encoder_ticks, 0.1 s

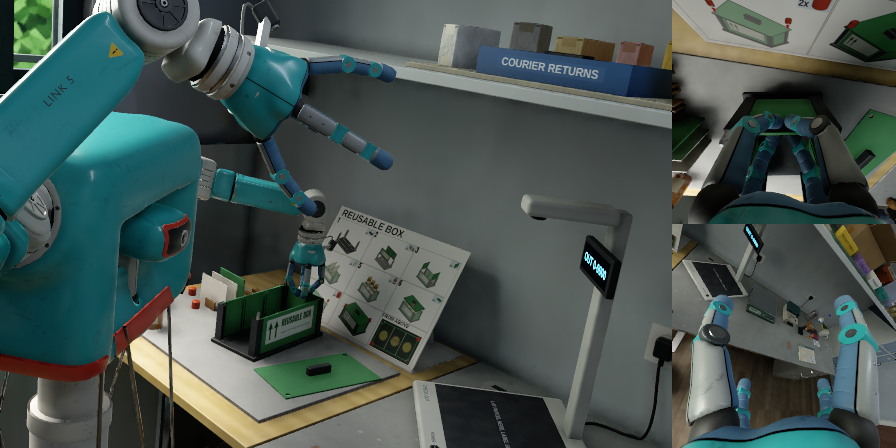R joints 45 87 12 121 102 -72 113, 409 -304 624, 75 51 -43, 54 -84 -4, 126, tips 0 -73 123, 72 0 123, 0 72 123, -72 0 123. L joints -17 69 13 83 -107 83 -2, 250 677 100, -1 -3 -100, 97 25 -1, 9, tips 0 11 123, 11 0 123, 0 -12 123, -11 0 124. Torso joints 480. Base. Camera 486 -1010 730, -10 96 -26, 98 14 12
2563,3037,2182,3423,3204,1229,3338,126,0,-73,123,72,0,123,0,72,123,-72,0,123,1851,2832,2192,2989,830,2991,2023,9,0,11,123,11,0,123,0,-12,123,-11,0,124,480,0,0,2048

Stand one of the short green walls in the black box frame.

2562,3037,2183,3423,3204,1229,3338,126,0,-73,123,72,0,123,0,72,123,-72,0,123,1842,2839,2223,3006,834,3018,2029,29,0,22,122,22,0,123,0,-23,122,-22,0,122,481,0,0,2048
